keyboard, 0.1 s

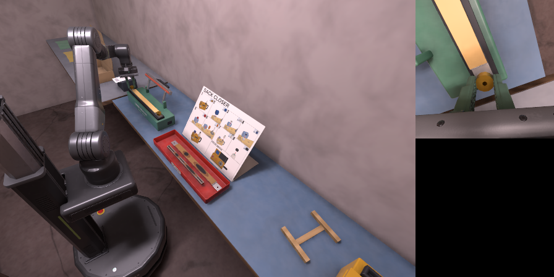R -475 669 1219, 0 100 0, -93 0 -36, 24. Base. Camera 787, 3 68 74, 100 -4 0

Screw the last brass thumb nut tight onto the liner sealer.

> z10
